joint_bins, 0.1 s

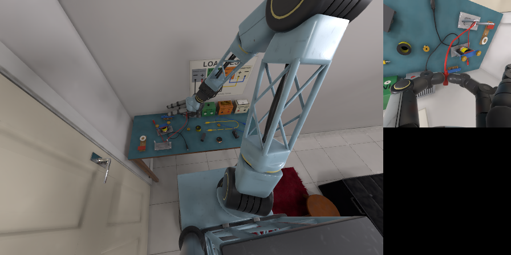R joints 20 24 26 131 45 23 -128, 579 147 982, 16 44 -88, -4 90 44, 4, tips 0 -17 157, 30 126 155, 0 10 159, -30 122 159. Torso joints 523. Camera 12 195 1667, 55 -9 -83, -15 -99 0

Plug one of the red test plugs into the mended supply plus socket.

131 139 124 120 123 136 126 0 128 128 128 128 128 128 128 128 128 128 128 128 128
